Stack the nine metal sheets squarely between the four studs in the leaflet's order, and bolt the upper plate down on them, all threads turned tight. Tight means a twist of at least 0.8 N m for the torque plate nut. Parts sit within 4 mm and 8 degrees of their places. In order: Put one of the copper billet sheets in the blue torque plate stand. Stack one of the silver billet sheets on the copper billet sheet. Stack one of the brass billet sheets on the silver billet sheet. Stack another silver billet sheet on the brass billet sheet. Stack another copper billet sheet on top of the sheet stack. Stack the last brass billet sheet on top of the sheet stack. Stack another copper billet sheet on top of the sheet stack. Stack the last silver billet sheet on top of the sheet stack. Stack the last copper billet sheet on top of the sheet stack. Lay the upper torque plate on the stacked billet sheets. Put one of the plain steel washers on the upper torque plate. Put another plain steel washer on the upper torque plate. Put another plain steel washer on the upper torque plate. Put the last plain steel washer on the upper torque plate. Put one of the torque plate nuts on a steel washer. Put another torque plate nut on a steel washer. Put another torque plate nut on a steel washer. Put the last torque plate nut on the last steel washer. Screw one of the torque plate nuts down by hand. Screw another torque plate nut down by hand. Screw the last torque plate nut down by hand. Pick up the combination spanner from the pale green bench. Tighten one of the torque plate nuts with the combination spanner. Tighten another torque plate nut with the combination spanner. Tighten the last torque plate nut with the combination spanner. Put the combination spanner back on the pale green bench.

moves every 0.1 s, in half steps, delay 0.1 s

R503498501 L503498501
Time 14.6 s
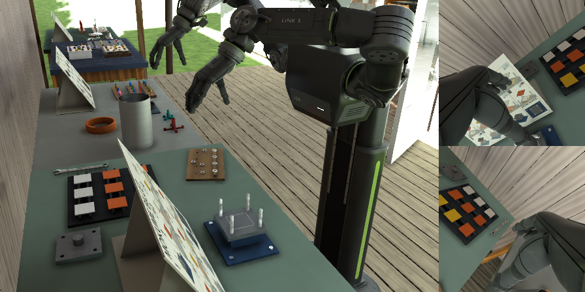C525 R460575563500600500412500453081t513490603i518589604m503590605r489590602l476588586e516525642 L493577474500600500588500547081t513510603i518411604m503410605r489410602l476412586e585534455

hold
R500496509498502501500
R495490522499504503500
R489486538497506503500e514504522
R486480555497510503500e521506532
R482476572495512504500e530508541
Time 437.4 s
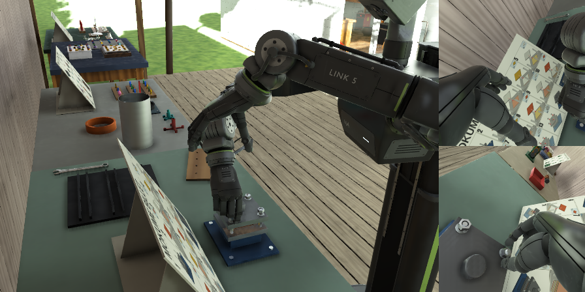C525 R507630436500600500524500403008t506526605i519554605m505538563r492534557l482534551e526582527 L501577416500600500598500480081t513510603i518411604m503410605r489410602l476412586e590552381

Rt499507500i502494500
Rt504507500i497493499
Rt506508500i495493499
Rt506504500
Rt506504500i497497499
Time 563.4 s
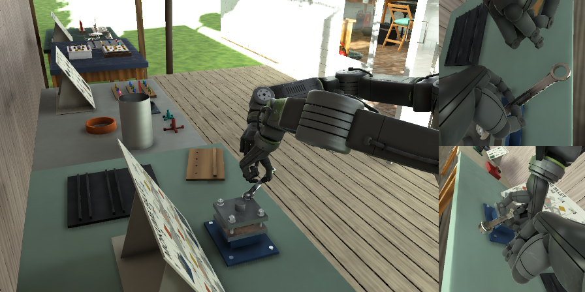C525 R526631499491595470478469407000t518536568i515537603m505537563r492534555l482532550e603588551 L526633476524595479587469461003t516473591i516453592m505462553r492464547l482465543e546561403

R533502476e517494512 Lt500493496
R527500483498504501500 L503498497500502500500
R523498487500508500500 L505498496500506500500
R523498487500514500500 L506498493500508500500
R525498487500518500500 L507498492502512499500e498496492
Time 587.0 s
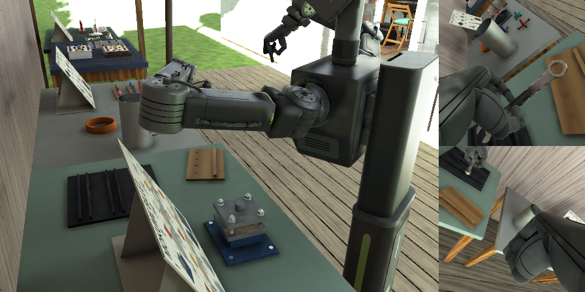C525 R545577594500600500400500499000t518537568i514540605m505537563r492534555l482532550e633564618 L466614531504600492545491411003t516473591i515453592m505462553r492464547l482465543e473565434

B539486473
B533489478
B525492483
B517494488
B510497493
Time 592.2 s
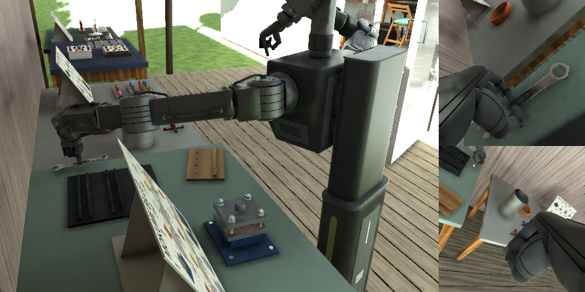C525 R544577615500600500400500508000t518537568i514540605m505537563r492534555l482532550e633564632 L387651536503600492537491407003t516472591i516452592m505462553r492464547l482465543e452585479

L504522498t501496497
L504518498m500500501l501501501
hold
L502506499t500497498i500502499
Lt500499500i500501500l500499500
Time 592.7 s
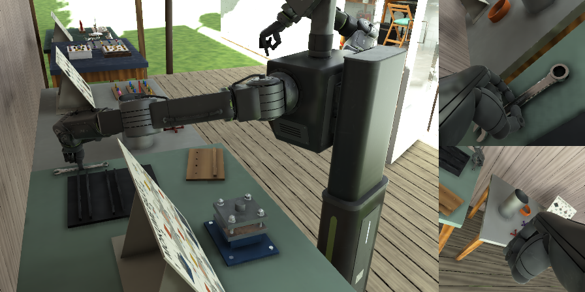C525 R544577615500600500400500508000t518537568i514540605m505537563r492534555l482532550e633564632 L387655536504600492538492408003t516473590i516452593m505463554r492465548l482466544e452588480

Lt500501501i500500499m500500499
Lt500502501i500499500
Lt500502500i500498499
Lt500503500i500497500
Lt500506500i500493499m500500502r500500501l500501501
Lt499504500i499493500m500501505l500502502
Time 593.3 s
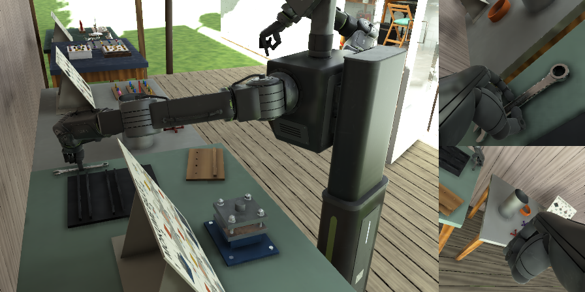C525 R544577615500600500400500508000t518537568i514540605m505537563r492534555l482532550e633564632 L387655536504600492538492408008t516476591i515449592m505463554r492465548l482465544e452588480

Lt499502500i499496500m500500505r500500502l500500502
Lm500500505r500502503l500501504
Lm500500504r500502503
Lr500501503
Lt500499500m500500502
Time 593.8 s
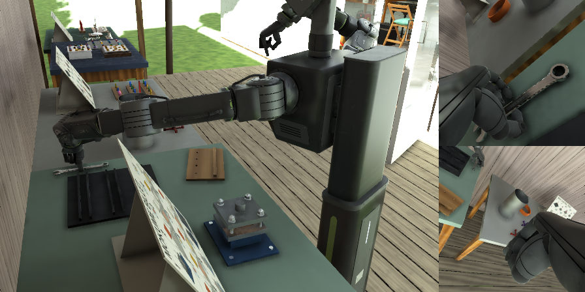C525 R544577615500600500400500508000t518537568i514540605m505537563r492534555l482532550e633564632 L387655536504600492538492408013t515479591i514443592m505463561r492466553l482467549e452588480

Lm500500501r500500502l501500501
hold
Lr500500502
hold
L504488498
L504468498
L505440496
L509414491e498450472
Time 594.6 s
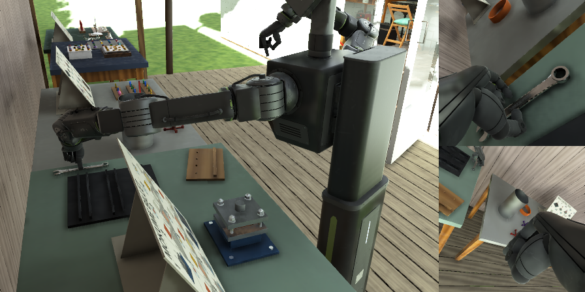C525 R544577615500600500400500508000t518537568i514540605m505537563r492534555l482532550e633564632 L387653536504600492538492408012t515478591i514443592m505463562r492466556l482467550e452587480

L519396480e503440450
L532390468e511444433
L543392458e519456421
L548396456e520466425
L545410459e523470435
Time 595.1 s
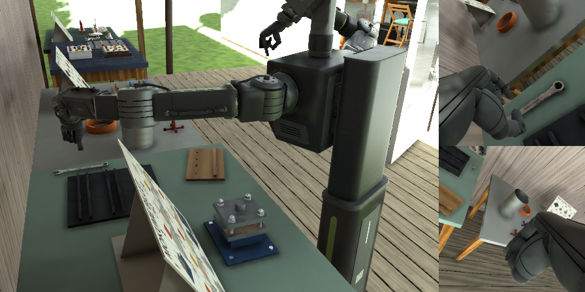C525 R544577615500600500400500508000t518537568i514540605m505537563r492534555l482532550e633564632 L392632531503600493538492408012t515478591i514443592m505463562r492466556l482467550e454577468

L537428465e518478452
L525450478e513488470
L514472487
hold
hold
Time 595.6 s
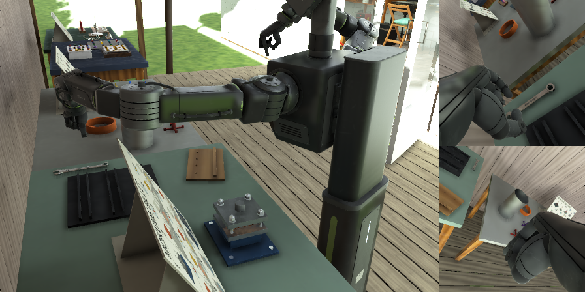C525 R544577615500600500400500508000t518537568i514540605m505537563r492534555l482532550e633564632 L397620526503600493538492408012t515478591i514443592m505463562r492466556l482467550e458573457

hold
hold
hold
hold
hold
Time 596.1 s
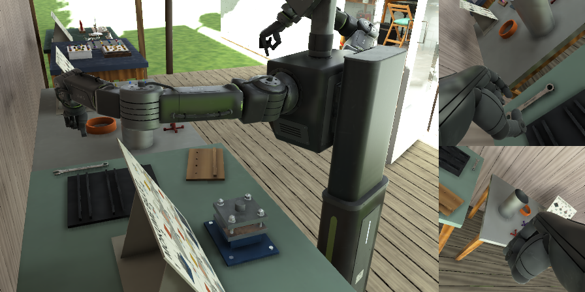C525 R544577615500600500400500508000t518537568i514540605m505537563r492534555l482532550e633564632 L398620526504600492538492408012t515478591i514443592m505463562r492466556l482467550e458573457

hold
hold
hold
hold
hold
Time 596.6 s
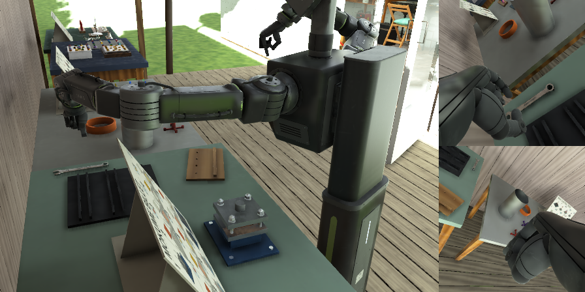C525 R544577615500600500400500508000t518537568i514540605m505537563r492534555l482532550e633564632 L398620526504600492538492408012t515478591i514443592m505463562r492466556l482467550e458573457

done
